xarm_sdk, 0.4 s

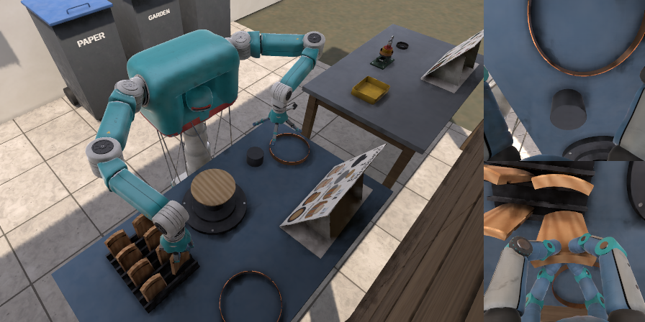R 559 -449 190, -9 -2 -100, 58 81 -7, 14, tips 0 -14 121, 15 0 121, 0 13 121, -14 0 121. L 354 217 125, 1 0 -100, 82 57 1, 126, tips 0 105 99, 104 0 100, 0 -104 100, -104 0 100. Base. Camera 972 -570 1067, -48 44 -76, 67 74 1
right.set_servo_cartesian([558.7, -449.5, 189.9, -176.1, -3.3, 144.2])
right.set_gripper_position(93)
right.move_thumb(0.0, -14.3, 120.7)
right.move_index(15.5, 0.0, 120.9)
right.move_middle(0.0, 13.0, 120.5)
right.move_ring(-13.6, 0.0, 120.7)
left.set_servo_cartesian([354.1, 216.6, 125.4, 179.6, 0.2, 124.9])
left.set_gripper_position(850)
left.move_thumb(0.0, 104.9, 99.0)
left.move_index(103.9, 0.0, 100.4)
left.move_middle(0.0, -104.0, 100.3)
left.move_ring(-104.0, 0.0, 100.3)
base.move(0.0, 0.0, 0.0)

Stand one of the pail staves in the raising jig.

right.set_servo_cartesian([559.1, -396.8, 197.1, -178.7, -2.6, 186.9])
right.set_gripper_position(0)
right.move_thumb(0.0, 3.5, 109.4)
right.move_index(-12.5, 0.0, 100.9)
right.move_middle(0.0, -11.2, 102.9)
right.move_ring(11.6, 0.0, 102.1)
left.set_servo_cartesian([354.0, 216.8, 125.3, 179.6, 0.2, 124.9])
left.move_thumb(0.0, 104.5, 99.0)
left.move_index(105.2, 0.0, 99.1)
left.move_middle(0.0, -105.8, 98.1)
left.move_ring(-105.9, 0.0, 98.1)
base.move(-0.1, 0.0, 0.0)
